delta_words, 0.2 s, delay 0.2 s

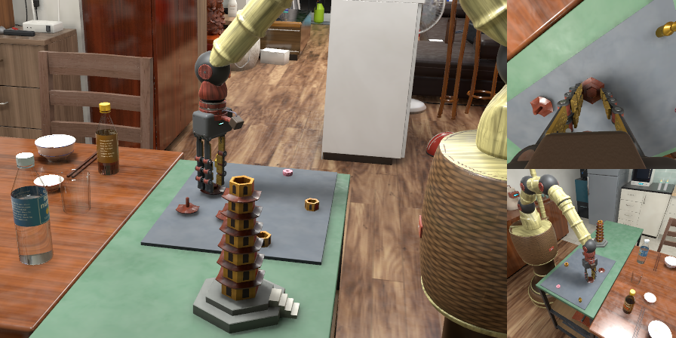R -87 606 1467, 0 100 0, 65 0 76, 39. Base. Camera 649, 1 37 93, 100 -2 0

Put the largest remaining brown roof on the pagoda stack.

R right 0 tipaway 0 close 24 B500500500
